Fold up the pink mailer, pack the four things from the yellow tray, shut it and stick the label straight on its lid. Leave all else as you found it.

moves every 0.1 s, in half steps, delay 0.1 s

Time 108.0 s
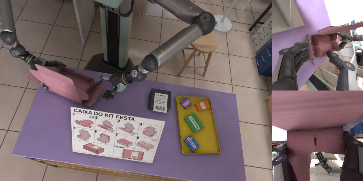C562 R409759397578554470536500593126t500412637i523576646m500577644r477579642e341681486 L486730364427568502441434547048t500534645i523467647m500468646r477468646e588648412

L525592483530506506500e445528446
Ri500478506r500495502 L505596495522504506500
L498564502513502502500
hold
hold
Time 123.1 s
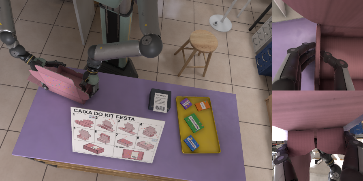C562 R409759397579554470535500594126t500411636i523577645m500579644r477582640e341681485 L457760374479587455408497538008t500514644i523487646m500488646r477488646e534657385

L500500502497494493500i500512495m500513495r500512495
L496500503493490487500i500511496
L496500503493490483500
L496498501493490483500
L496498501496492489500
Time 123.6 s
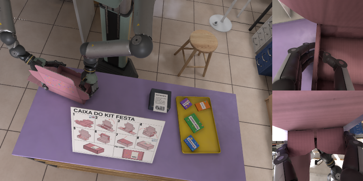C562 R409759397579554471535500594126t500411636i523577645m500579644r477582640e341681485 L457761374492586450405510531004t500511643i523489645m500489646r477490645e520658385

hold
hold
hold
Lt500490496i500506498m500506498r500506498
L500496502501502504500t500502501i500499500m500500501r500499500
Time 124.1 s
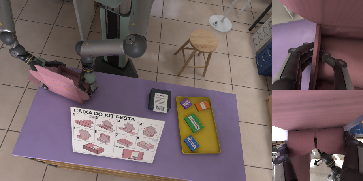C562 R409759397578554470535500594126t500411636i523577645m500579644r477582640e341681486 L457761374495586449405512530004t500511643i523488646m500489646r477489645e518659385

L500496502501504506500t500495498i500503499m500504499r500503499
L502498502501504506500t500487494i500508497m500508496r500508497
L502500502500500502500t500485493i500509497m500510496
L502500502499498496500i500509497
L500502502499496494500r500508497
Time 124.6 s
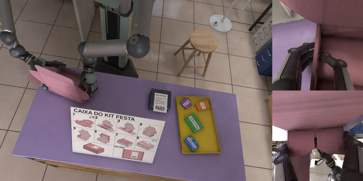C562 R409759397578554470535500593126t500411636i523577645m500579644r477582640e341681486 L457761374492586450405509531005t500511643i523488646m500489646r477489646e521658385

L500506502497496496500
L500510502497498494500t500485493i500509497
L500514502498496492500t500483492i500510496m500511496r500510496
L500518502498494492500t500482490i500512495m500512495r500511495
Ri500487504 L500520502499496494500t500481490m500513495r500512496
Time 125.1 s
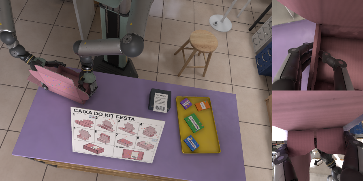C562 R409759397579554470535500594126t500411636i523576646m500579644r477582640e341681485 L457761374499585447405516527003t500509642i523488646m500489646r477489645e513660386

L502520502499498496500
Lm500513495r500512496
hold
hold
L502514502t500491496i500507498m500507498r500506498e492498502
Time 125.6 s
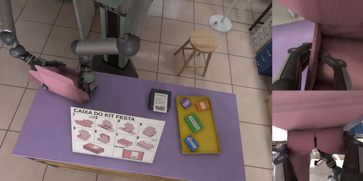C562 R409759397579554470535500594126t500410636i523576645m500579644r477582640e341681485 L457761374501584446405518526003t500508642i523488646m500488646r477488646e511661386

L502508502t500501500i500501500m500501500r500501500e490488500
L502506502i500499500m500499500r500499500e490486500
L502502502t500501500e490488502
L502498502t500501500i500500499m500500499
L502496502t500501500i500500499m500500499r500500499
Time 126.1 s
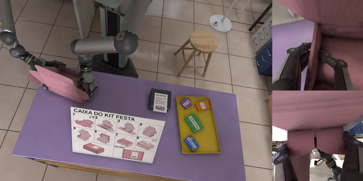C562 R409759397579554470535500594126t500411636i523576645m500579644r477582640e341681485 L457762374501585447405518526007t500511642i523485646m500486647r477486646e508657386

L502494502t500502500i500498499m500498499r500498499
L502494500t500502500i500498500
Lr500498500
Li500500501r500499500
L504498501i500501500r500500501
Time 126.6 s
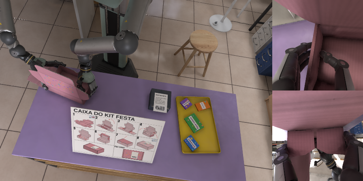C562 R409759397579554470536500593126t500411636i523576645m500579644r477582640e341681486 L457761374501585447405518526013t500514642i523483646m500484646r477484646e508656386

hold
L502498500r500501500
L498494492495502505500t500498499
L493490485492504510500
L494488481488504513500t500497499
L494488479487504515500
